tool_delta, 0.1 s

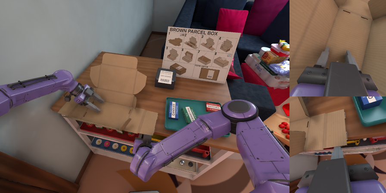R 6 586 265, 3 69 72, 98 11 -14, 0. L -248 559 438, 59 81 -6, -11 0 -99, 53. Base. Head -2 48. Camera 1380, 0 74 67, 100 0 0

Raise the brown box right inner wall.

R537497477501498501500 L492501508500499500500 B500500500 E499500
